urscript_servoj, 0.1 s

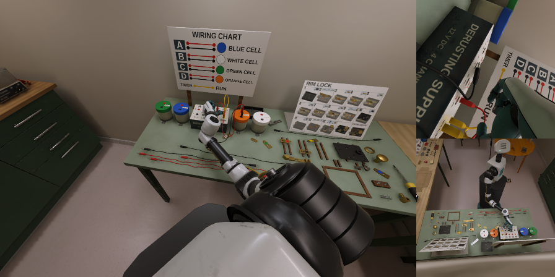R joints 12 19 85 -45 -42 -15, 540 -495 142, 20 -94 -28, 98 21 0, 25, tips 16 19 108, 16 74 108, 6 43 74, -10 41 66, -22 39 59. Torso joints 409. Base. Head -38 50. Camera 56 -52 657, 50 -39 -77, -61 -79 0
servoj([0.2010, 0.3327, 1.4875, -0.7805, -0.7399, -0.2532])
rq_move(189)
set_thumb([0.016, 0.019, 0.108])
set_index([0.016, 0.074, 0.108])
set_middle([0.006, 0.043, 0.074])
set_ring([-0.010, 0.041, 0.066])
set_little([-0.022, 0.039, 0.059])
set_torso([0.409])
set_base([0.000, 0.000, 0.0000])
set_head([-0.6622, 0.8712])

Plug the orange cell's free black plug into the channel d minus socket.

servoj([0.1936, 0.2896, 1.5500, -0.7870, -0.7831, -0.3051])
set_thumb([0.017, 0.019, 0.106])
set_index([0.016, 0.075, 0.108])
set_base([0.000, 0.000, 0.0002])
